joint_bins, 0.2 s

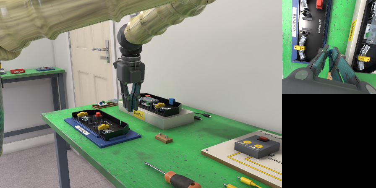R joints 107 38 69 123 96 65 1, 590 -25 94, 2 15 -99, 99 -15 0, 11. Torso joints 589. Camera 107 -867 350, 52 83 -22, 84 -54 -4

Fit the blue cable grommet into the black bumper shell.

124 124 128 132 123 124 120 17 128
